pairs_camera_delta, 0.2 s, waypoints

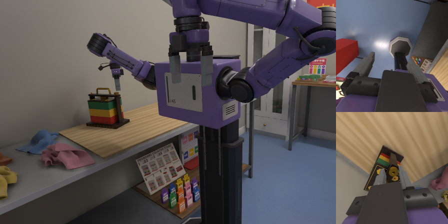R -312 -150 1511, 8 96 28, 23 26 -94, 38. L 60 -85 638, 8 96 28, -69 -15 70, 94. Base. Camera 510, -8 -96 -28

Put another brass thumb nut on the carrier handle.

R: position x=+22 y=+24 z=+18 rotation rx=-0.3 ry=-3.3 rz=-1.0 grip=+12 | L: position x=+1 y=+0 z=+1 rotation rx=+0.0 ry=+0.0 rz=+0.0 | base forward=+0 left=+0 turn_left=+0.0
